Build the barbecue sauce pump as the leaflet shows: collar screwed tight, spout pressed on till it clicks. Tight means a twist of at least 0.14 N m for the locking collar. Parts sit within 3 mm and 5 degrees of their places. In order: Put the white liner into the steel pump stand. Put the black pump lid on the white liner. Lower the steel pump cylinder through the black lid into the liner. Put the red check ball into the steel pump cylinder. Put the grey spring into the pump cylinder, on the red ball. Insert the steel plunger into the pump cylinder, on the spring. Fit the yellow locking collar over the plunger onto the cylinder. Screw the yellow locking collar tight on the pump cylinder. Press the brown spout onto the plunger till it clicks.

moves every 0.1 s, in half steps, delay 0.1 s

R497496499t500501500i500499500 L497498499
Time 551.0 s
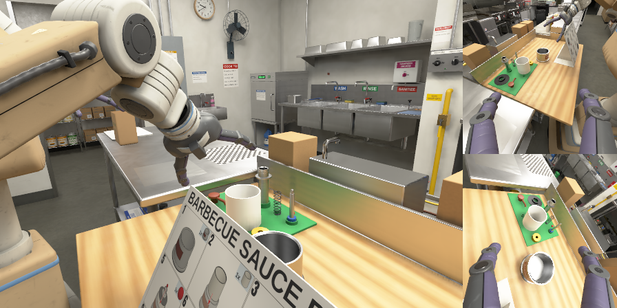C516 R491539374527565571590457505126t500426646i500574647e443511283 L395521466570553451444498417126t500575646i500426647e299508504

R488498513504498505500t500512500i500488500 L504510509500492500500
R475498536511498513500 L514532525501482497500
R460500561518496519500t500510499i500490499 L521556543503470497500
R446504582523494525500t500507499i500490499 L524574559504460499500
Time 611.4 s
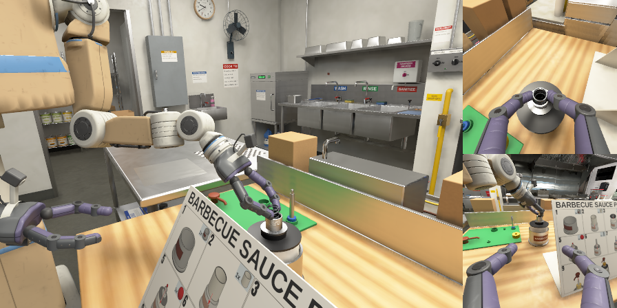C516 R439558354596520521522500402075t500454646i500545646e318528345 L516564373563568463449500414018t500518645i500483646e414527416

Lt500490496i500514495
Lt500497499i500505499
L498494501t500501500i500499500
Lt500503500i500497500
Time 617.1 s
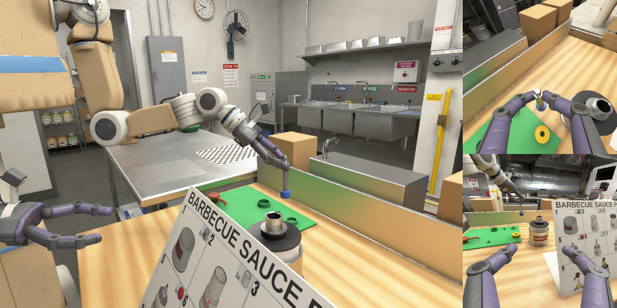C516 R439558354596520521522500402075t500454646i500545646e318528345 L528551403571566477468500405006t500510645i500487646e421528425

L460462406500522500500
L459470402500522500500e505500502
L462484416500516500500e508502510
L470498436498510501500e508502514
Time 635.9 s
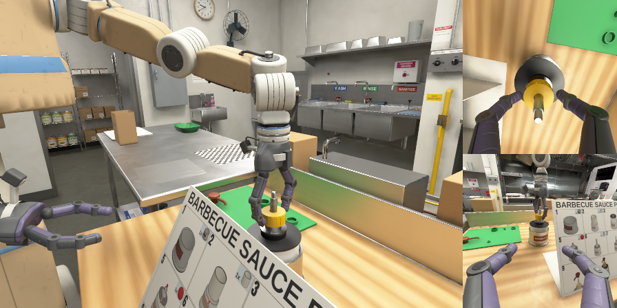C516 R439558354596520521522500402075t500454646i500545646e317528345 L518566372500600500573500568056t500535645i500463647e473486409

L494496502500392500500
L494496502500392500500
L494496500500390500500
L496496500500392500500
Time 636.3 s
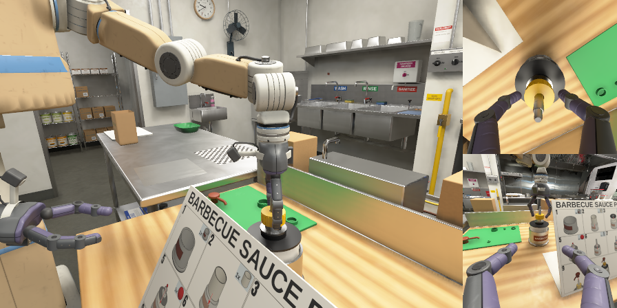C516 R439558354596520521522500402075t500454646i500545646e317528345 L517566373500600500493500600061t500539646i500461647e471490411

L494496502500392500500
L494496502499394498500
L494496502499394498500
L496496500500394500500
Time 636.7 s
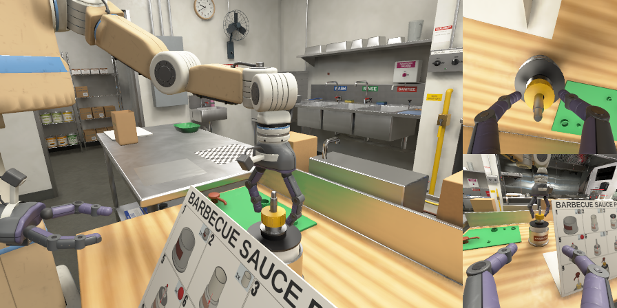C516 R439558354596520521522500402075t500454646i500545646e317528345 L517566372500600500423500564061t500539646i500461647e467496411

L496496500500390500500
L496496500500392500500
L494496502499392498500
L496496501501394497500
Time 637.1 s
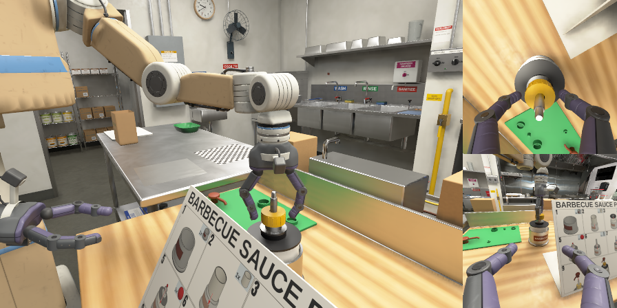C516 R439558354596520521522500402075t500454646i500545646e317528345 L517566372499600500401499489061t500539646i500461647e462502409

L496496501502394499500
L496496500500394500500
L496496500500392500500
L496496501502394499500
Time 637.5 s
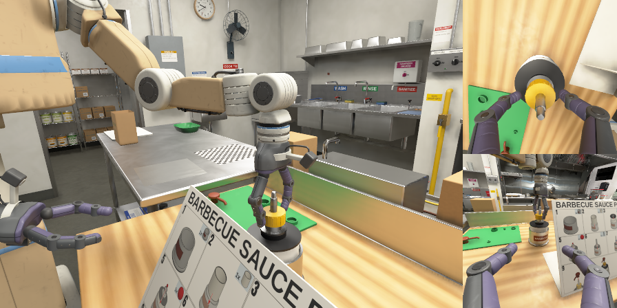C516 R439558354596520521522500402075t500454646i500545646e317528345 L517566372500600499439499421061t500539646i500461647e459504408

L496496501502394499500
L496496501499394498500
L496496501499392498500
L496496501502394499500e505488485
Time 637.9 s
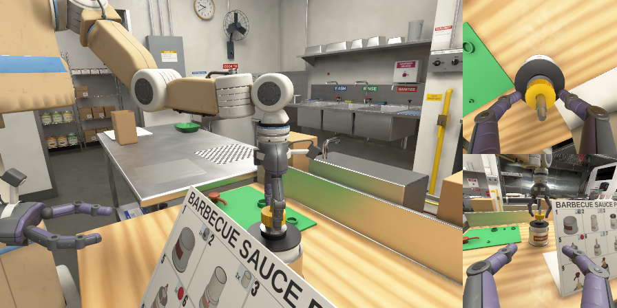C516 R439558354596520521522500402075t500454646i500545646e317528345 L517566372500600499513499401061t500539646i500461647e457504406

L496496500503394501500
L496496500500392500500
L496496500500400500500
L496494501502436499500e508472477
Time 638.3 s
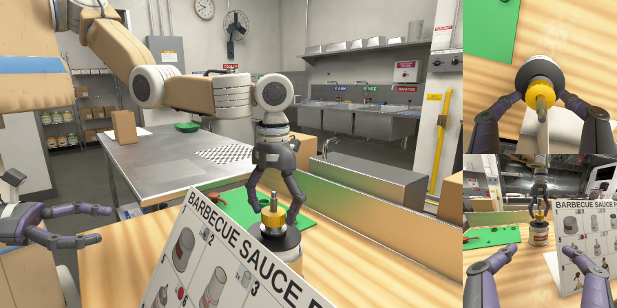C516 R439558354596520521522500402075t500454646i500545646e317529345 L517566372500600499580499440061t500539646i500461647e458502402

hold
hold
hold
Lt500495500i500505500
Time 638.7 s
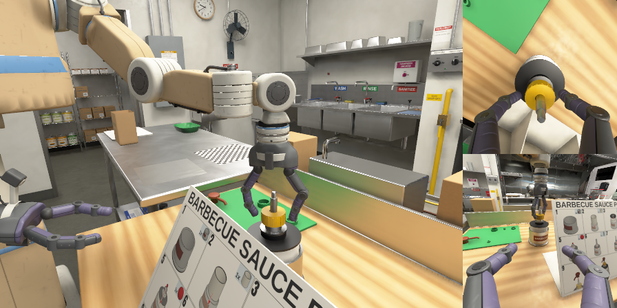C516 R439558354596520521522500402075t500454646i500545646e317528345 L517566372500600500594500465061t500539646i500461647e458499400

hold
Lt500495500i500505500
Lt500495500i500505500
Lt500495500i500505500
Lt500495500i500505500
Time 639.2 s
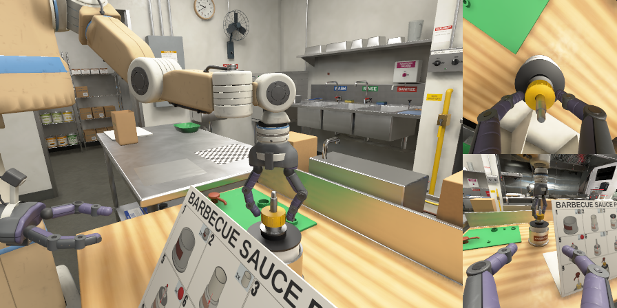C516 R439558354596520521522500402075t500454646i500545646e317528345 L517566372500600500593500465051t500534646i500466647e459499400

Lt500499500i500505500
Lt500493498i500510498
Lt500476492i500533487
Lt500462482i500550471
L494498502t500459479i500555465
L494504502t500459479i500555465
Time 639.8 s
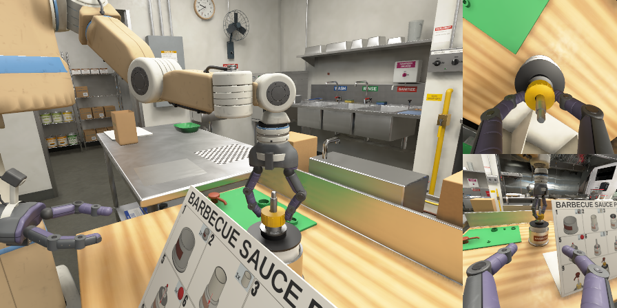C516 R439558354596520521522500402075t500454646i500545646e317528345 L517566372500600500593500464040t500528646i500472646e458499400

L494506502500524500500
L494506502500570500500
L494506502500606500500
L493506503500616500500
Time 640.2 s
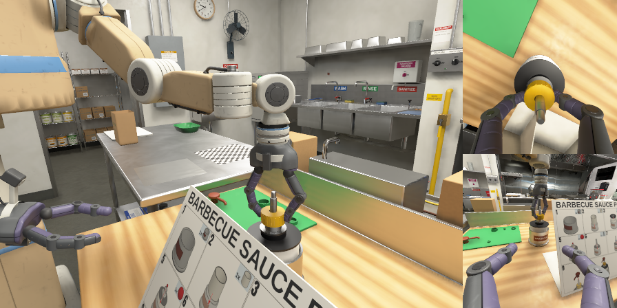C516 R439558354596520521522500402075t500454646i500545646e317528345 L517566372500600500583500444039t500528645i500471646e458500401

L493504503500618500500
L493504503500620500500
L493506503498616501500
L493506503498618501500
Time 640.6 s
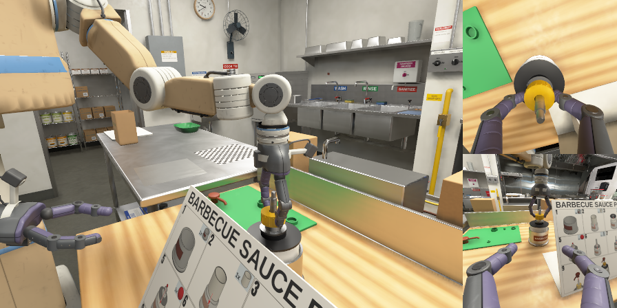C516 R439558354596520521522500402075t500454646i500545646e318528345 L517566372501600500523500403039t500527645i500471646e458504405

L493506505500618500500
L495504504500618500500
L495504504501618502500
L495506504501618502500e522484511
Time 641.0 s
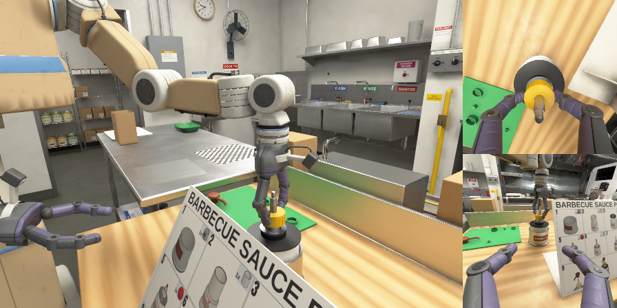C516 R439558354596520521522500402075t500454646i500545646e318528345 L517566372500600500433500426039t500527645i500471646e458505407

L495506504500618500500
L495504504498616501500
L495504504499618503500
L495504504501618502500
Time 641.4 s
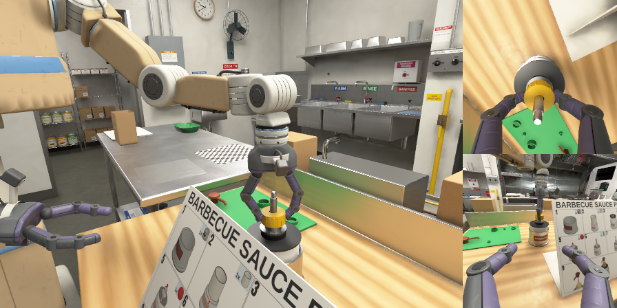C516 R439558354596520521522500402075t500454646i500545646e318528345 L517567372501600500400501491039t500527645i500471646e462502409

L495504504501618502500
L495504504501620502500
L497504503500618500500
L495504504500620500500
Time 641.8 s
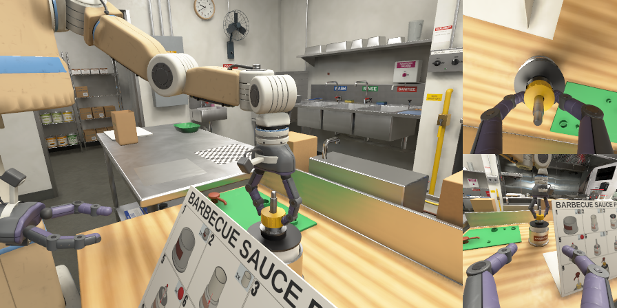C516 R439558354596520521522500402075t500454646i500545646e318528345 L517567372500600501436500577039t500527645i500471646e467496410

L495504504501616502500
L494504502501618502500
L494504502501616502500
L494504502500620500500
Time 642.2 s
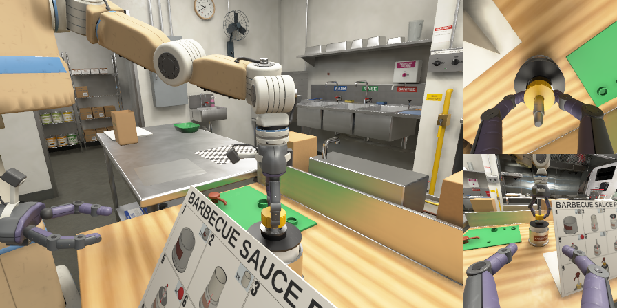C516 R439558354596520521522500402075t500454646i500545646e318528345 L517567372500600500516500599039t500527645i500471646e471489410

L494504502500618500500
L494504502500618500500
L494504502500592500500
L493504503502548499500
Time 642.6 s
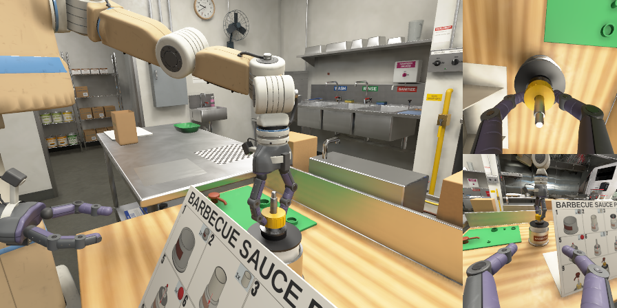C516 R439558354596520521522500402075t500454646i500545646e318528345 L517567372500600500579500561039t500527645i500471646e473485409

hold
hold
L494500502t500469487i500546477
L494496502t500489497i500518496
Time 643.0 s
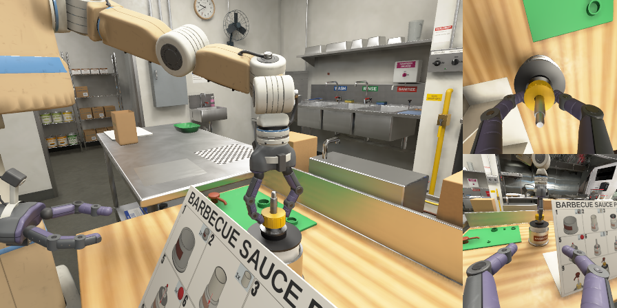C516 R439558354596520521522500402075t500454646i500545646e318528345 L517567372500600500594500533039t500527645i500471646e473484408

Lt500501500i500499500
L496496501500494500500t500503500i500497500
L494496502500456500500t500504500i500496500
L494494500499416498500t500509500i500492500
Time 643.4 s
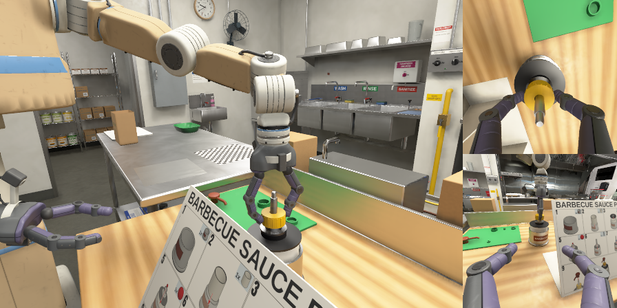C516 R439558354596520521522500402075t500454646i500545646e317529345 L517567372500600500594500535045t500530645i500469646e473484408

L494494500499394498500t500508501
L494494502500390500500i500495500
L494496502500394500500i500499500e493518503
L494496500500394500500
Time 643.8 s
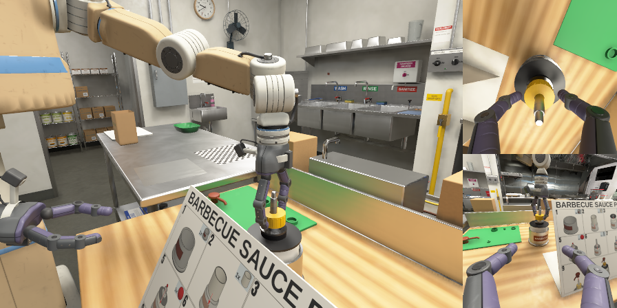C516 R439558354596520521522500402075t500454646i500545646e317529345 L517567372500600500549500587060t500539646i500462646e472486409

L494496500499392498500
L494496500499394498500
L494496502500390500500
L496496501498390501500
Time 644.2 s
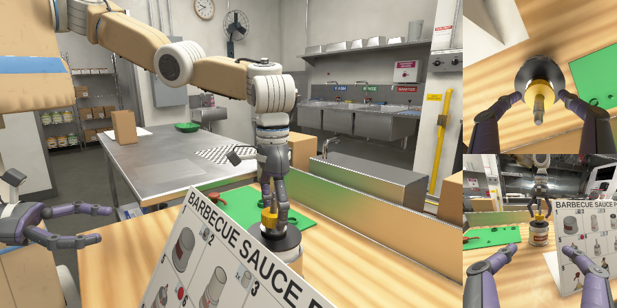C516 R439558354596520521522500402075t500454646i500545646e317529345 L517567372501600500473500596061t500539646i500462646e470491410

L496496501499392498500
L494496502500392500500
L494496502500394500500
L496496500499394498500
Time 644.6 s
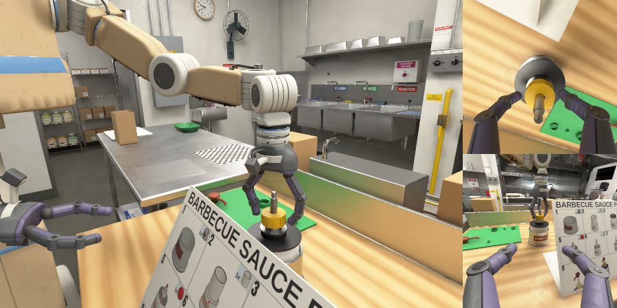C516 R439558354596520521522500402075t500454646i500545646e317529345 L517567373500600500412500547061t500539646i500462646e466497410

L496496500499392498500
L494496500500394500500
L494496500500390500500
L496496501502392499500
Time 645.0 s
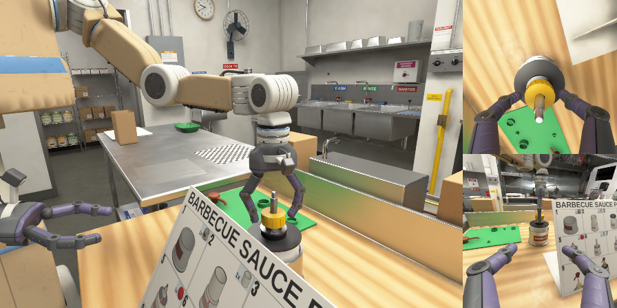C516 R439558354596520521522500402075t500454646i500545646e317529345 L517567372500600499404499470061t500539646i500462646e461503409

L496496501502396499500
L496496501501394497500
L496496501501394497500
L496496500500392500500
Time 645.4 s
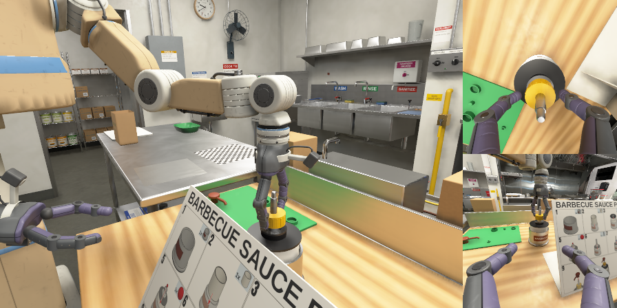C516 R439558354596520521522500402075t500454646i500545646e317529345 L517567373499600500446499416061t500539646i500462646e458505408

L497496499500394500500
L498496501502392499500
L496496501502392499500
L496496500502394499500
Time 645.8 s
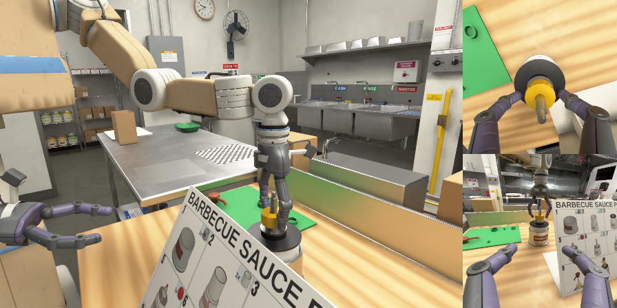C516 R439558354596520521522500402075t500454646i500545646e317529345 L517567372500600500533500406061t500539646i500462646e458504405

L496496500500394500500e503482481
L496494501499402498500e506474476
L495496504502438499500
L494494502502476499500
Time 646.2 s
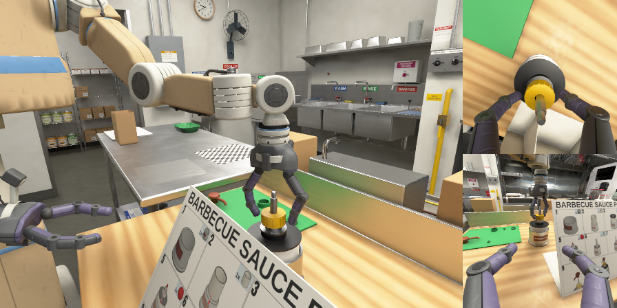C516 R439558354596520521522500402075t500454646i500545646e317528345 L517567372500600499585499448061t500539646i500462646e458501401

hold
hold
Lt500495500i500505500
hold
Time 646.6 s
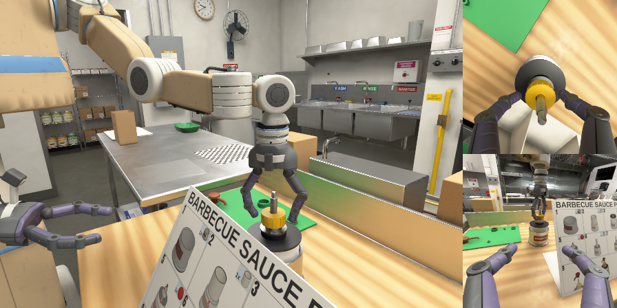C516 R439558354596520521522500402075t500454646i500545646e317528345 L517567372500600500594499465061t500539646i500462646e458499400

Lt500495500i500505500
Lt500495500i500505500
Lt500495500i500505500
L496496501t500495500i500505500
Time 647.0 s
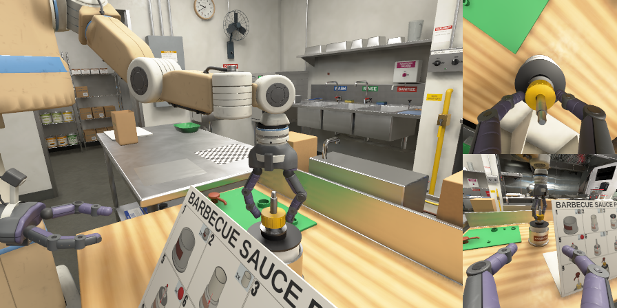C516 R439558354596520521522500402075t500454646i500545646e317528345 L517567372500600500594500465048t500532646i500468646e458499400

Lt500500499i500505500
Lt500493498i500510498
Lt500476492i500533488
Lt500462483i500549472
Lt500458479i500554465
L494500502i500555465
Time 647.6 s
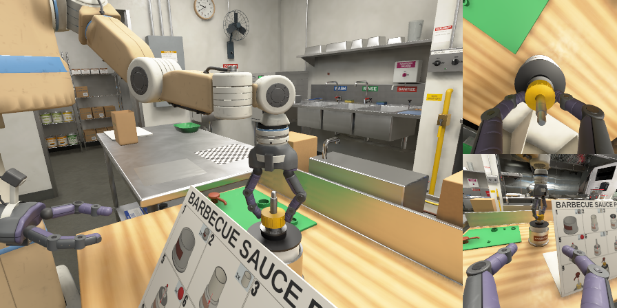C516 R439558354596520521522500402075t500454646i500545646e317528345 L517567372500600500594500465040t500529645i500472646e458499400

L494506502500508500500
L494506502500548500500
L494504502500590500500
L494506502500612500500
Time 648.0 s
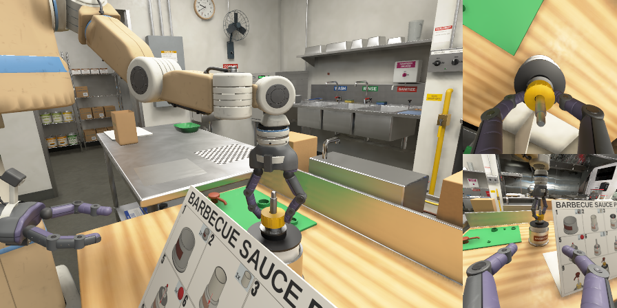C516 R438558354596520521522500402075t500454646i500545646e317528345 L517567372500600500588499452039t500528645i500472646e458499400

L494506502500616500500
L494504502500620500500
L494504502500618500500
L494506502500620500500
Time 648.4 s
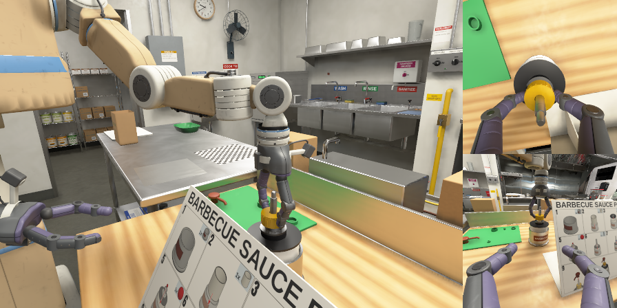C516 R439558354596520521522500402075t500454646i500545646e318528345 L517567372500600500524500403039t500528645i500472646e458503404

L494506502501620502500
L497504503499616503500
L497504503499618503500
L496506501498618501500e520488512
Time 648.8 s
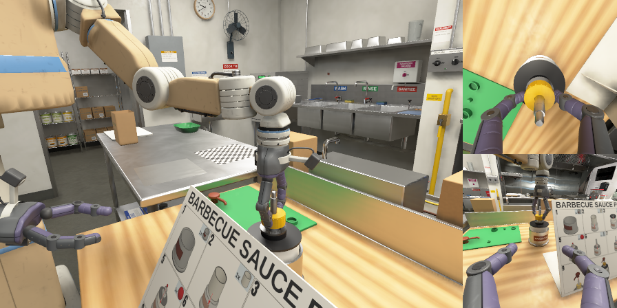C516 R439558354596520521522500402075t500454646i500545646e318528345 L517567372500600501450501413039t500528645i500472646e459503407

L496506501498618501500
L494508502499616503500
L496510501501618502500
L494512502501616502500
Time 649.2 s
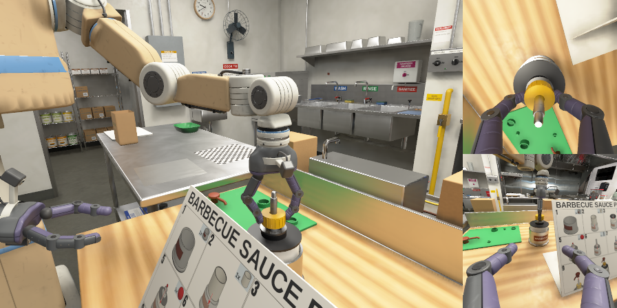C516 R439558354596520521522500402075t500454646i500545646e318528345 L517567372500600501400500492039t500528645i500472646e463501409

L494512502499616503500
L494514502499618503500
L494516502499618503500
L493518503501618502500
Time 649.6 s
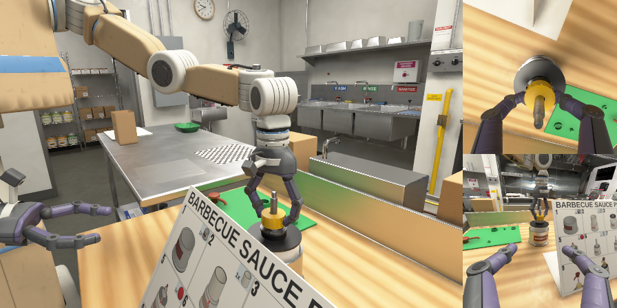C516 R438558354596520521522500402075t500454646i500545646e318528345 L517568372500600501428500570039t500528645i500472645e468494410

L493520503501618502500
L491522504501620502500
L491524504501618502500
L491524504501620502500
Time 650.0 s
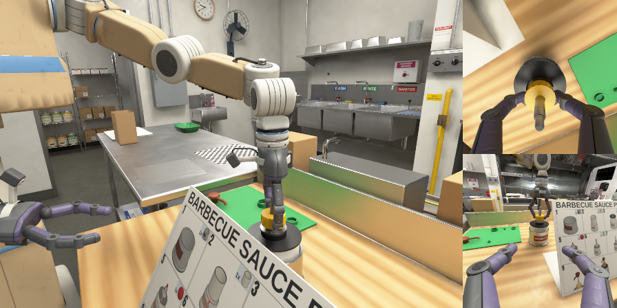C516 R438558354596520521522500402075t500454646i500545646e318528345 L517568372501600501495499600039t500529645i500473645e471488409

L490526506501618502500
L490524506501620502500i500553467
L490522506501614502500
L490522506501574502500
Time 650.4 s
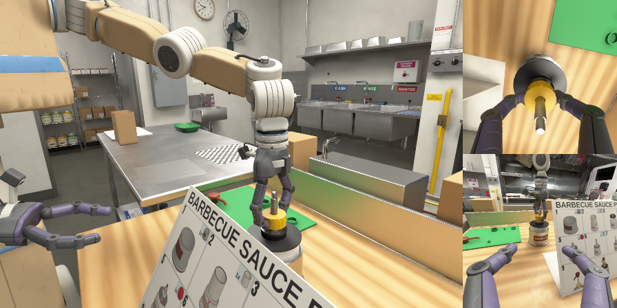C516 R438558354596520521522500402075t500454646i500545646e318528345 L517569372501600500579499562039t500529645i500473644e472485408

hold
L490522506503506501500
hold
L490520506t500468487i500543480
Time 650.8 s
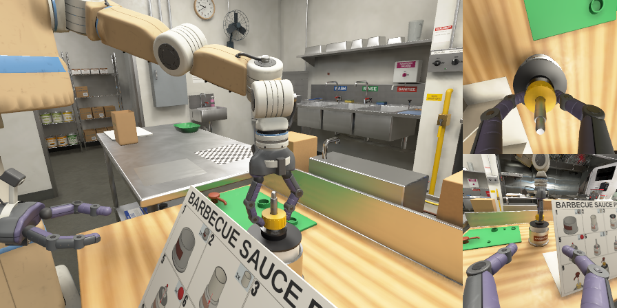C516 R438558354596520521522500402075t500454646i500545646e318528345 L517569372501600499594499534039t500529645i500473644e473484408

L493508503t500488497i500517496
L496496501t500501500i500500501
L496494501t500503500i500498500
L496492501t500504500i500496500
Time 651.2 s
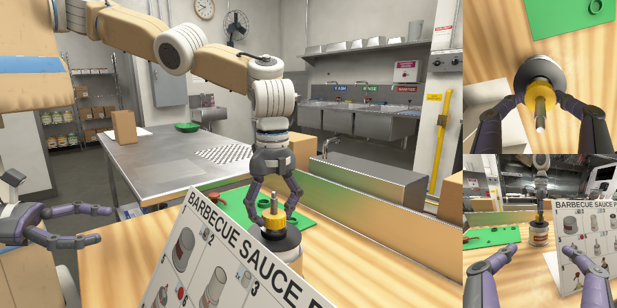C516 R439558354596520521522500402075t500454646i500545646e318528345 L517568372501600500594499534042t500530645i500471645e473484407

L494474500t500508501i500491501
L491454504i500490501
L478462515500496500500t500504501i500494501
L464484529500488500500
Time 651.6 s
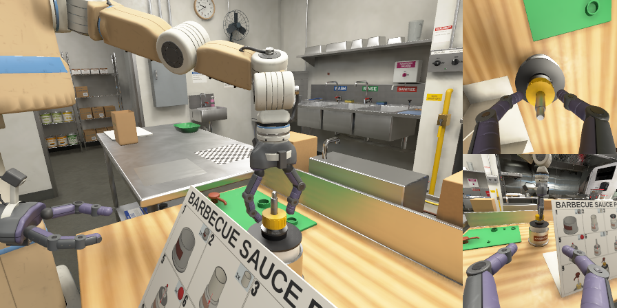C516 R439558354596520521522500402075t500454646i500545646e317528345 L517565372501600500594499533055t500537645i500465646e474482408

L465504536501480502500
L471518535499474503500e488544529
L476522531498472501500e470564523
L478522532500470500500e456574513
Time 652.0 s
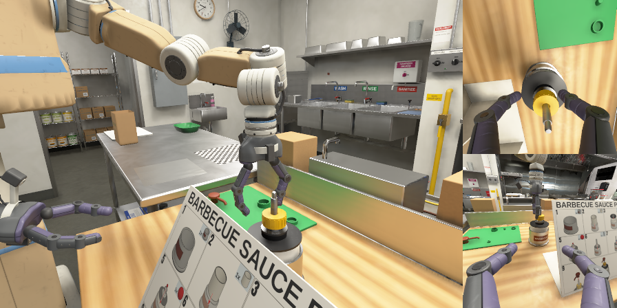C516 R439558354596520521522500402075t500454646i500545646e317528345 L512564378501600500589499545061t500539646i500461646e472490415

L476534548500458500500e444580516
L473552567500438500500e431586527
L473562579502420499500e427582540
L476564585502410499500e434566550
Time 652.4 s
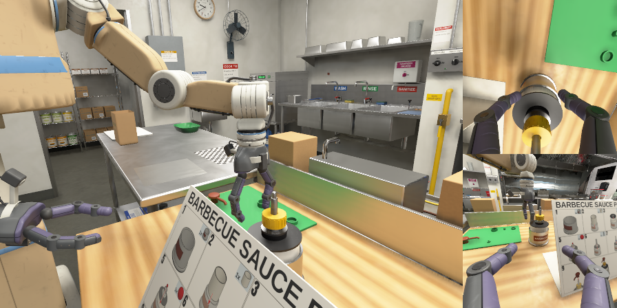C516 R439558354596520521522500402075t500454646i500545646e317528345 L508573387501600499570500571061t500539646i500461646e461507419

L478560584502408499500
L479554584499406498500
L479546582499406498500
L478540584501404497500
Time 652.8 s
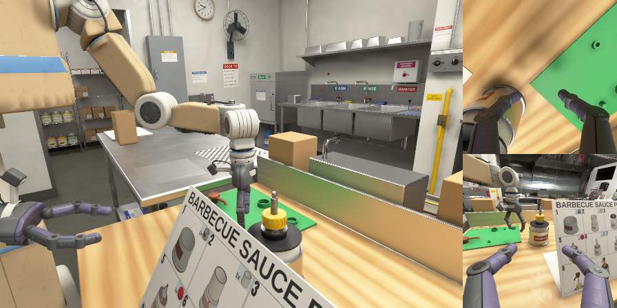C516 R439558354596520521522500402075t500454646i500545646e318528345 L503586406500600500510500600061t500539646i500461646e448519430

L476530585501406497500
L475518589501404497500
L473508588500406500500
L470500592500404500500
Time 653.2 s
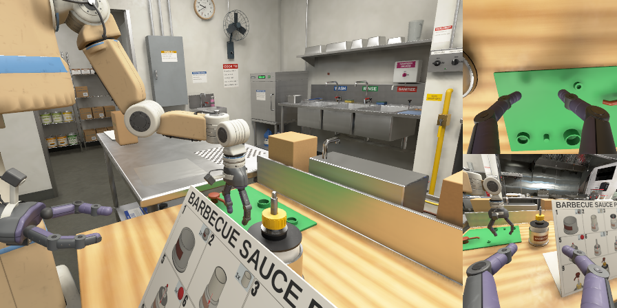C516 R439558354596520521522500402075t500454646i500545646e318528345 L498594424501600501442500582061t500539646i500461646e437525438

L467490591502406499500
L464482594502404499500
L465476589502406499500
L463470590500408500500
